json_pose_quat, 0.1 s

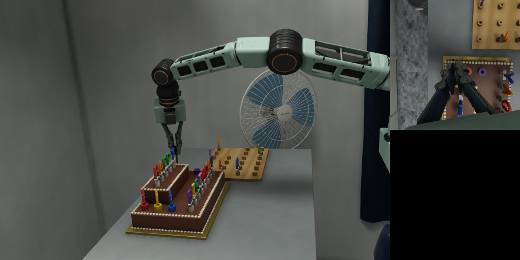R 737 -32 141, 9 -30 -95, -96 -29 0, 5. Base. Camera 302 1108 539, 29 -92 -27, -96 -28 -8
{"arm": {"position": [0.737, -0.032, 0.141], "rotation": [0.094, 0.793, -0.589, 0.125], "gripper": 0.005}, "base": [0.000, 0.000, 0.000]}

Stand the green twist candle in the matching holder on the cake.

{"arm": {"position": [0.743, -0.020, 0.135], "rotation": [0.091, 0.797, -0.584, 0.124], "gripper": 0.000}}
